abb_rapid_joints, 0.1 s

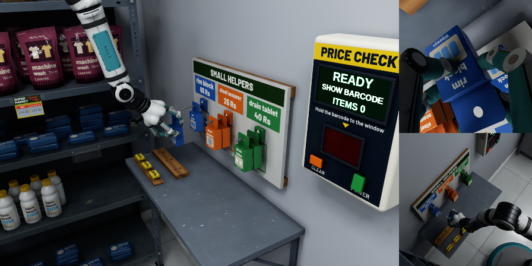R joints -5 63 101 18 -31 -7, 718 18 196, 71 -10 -70, 69 -9 72, 38, tips 0 -28 145, 32 -10 147, 16 22 145, -15 22 144, -34 -11 147. Torso joints 981. Base. Camera 120 -956 663, 54 74 -40, 80 -60 -3
MoveAbsJ [-4.9,63.3,101.0,18.1,-30.8,-7.0], vmax, fine, tool0;
g_MoveTo 38.2;
Set_thumb [0.0,-27.7,144.9];
Set_index [32.5,-10.1,146.9];
Set_middle [15.6,22.1,144.5];
Set_ring [-15.3,21.8,144.4];
Set_little [-34.0,-10.5,146.8];
Set_torso [980.6];
Set_base [0.0,0.0,0.0];

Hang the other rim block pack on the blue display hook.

MoveAbsJ [-8.1,61.2,100.0,24.0,-27.3,-10.6], vmax, fine, tool0;
g_MoveTo 23.6;
Set_thumb [0.0,-23.5,143.5];
Set_index [17.6,-6.6,140.9];
Set_middle [14.6,16.3,142.5];
Set_ring [-15.0,17.0,143.2];
Set_little [-19.2,-6.6,140.8];
Set_base [0.2,0.0,0.0];
